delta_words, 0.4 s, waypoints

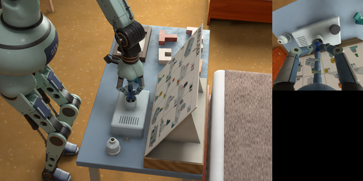R -30 1093 1130, -1 100 0, 83 0 56, 8, tips 0 -13 145, 11 6 145, -10 5 145. Base. Camera 1237, -1 69 72, 100 1 0

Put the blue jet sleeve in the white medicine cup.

R left 1 down 8 near 1 cw 6 close 1t500519489i477486483m522487484
